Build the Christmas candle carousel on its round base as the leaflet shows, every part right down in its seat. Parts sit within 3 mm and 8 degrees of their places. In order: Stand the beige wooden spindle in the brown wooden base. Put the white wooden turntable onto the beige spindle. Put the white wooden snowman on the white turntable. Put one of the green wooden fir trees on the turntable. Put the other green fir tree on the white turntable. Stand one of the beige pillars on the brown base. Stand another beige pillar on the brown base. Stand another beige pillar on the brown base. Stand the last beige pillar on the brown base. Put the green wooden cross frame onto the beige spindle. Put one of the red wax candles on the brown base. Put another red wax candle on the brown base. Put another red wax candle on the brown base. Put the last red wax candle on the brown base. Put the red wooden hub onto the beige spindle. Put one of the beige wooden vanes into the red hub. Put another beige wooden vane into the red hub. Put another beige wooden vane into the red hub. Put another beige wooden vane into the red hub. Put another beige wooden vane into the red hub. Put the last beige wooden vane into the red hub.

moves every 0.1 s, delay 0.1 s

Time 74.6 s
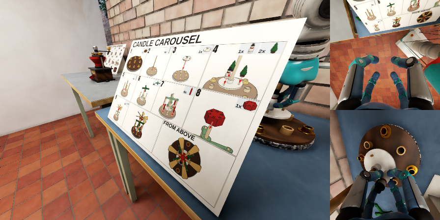C527 R578530323525593528404527497017t500486623i515500623m500516623r485500623e620457268 L447477299503598517599500486040t500527623i527500623m500473623r473500623e377444281 E508527

hold
hold
R500499499499500501500
R501500499497500503500
R501502499497500504500
R500503499
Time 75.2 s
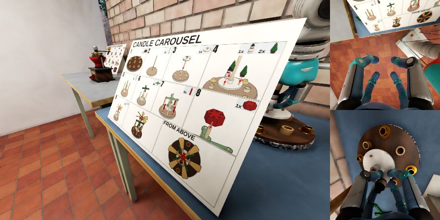C527 R578531323523594526403524497017t500486623i515500623m500516623r485500623e620458267 L447477299503598517599500486040t500527623i527500623m500473623r473500623e377444281 E508527

R500504499
R500504499
R500504499
R500504500
R500503500
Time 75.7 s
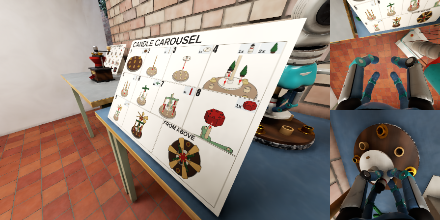C527 R578534323521595525403522496017t500486623i515500623m500516623r485500623e621460267 L447477299503598517599500486040t500527623i527500623m500473623r473500623e377444281 E508527

hold
hold
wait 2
Rt500506497i492500496m500491496r509500496
Rt500499500i499500500m500499500r501500500
Rt500499500i501500500m500501500r499500500
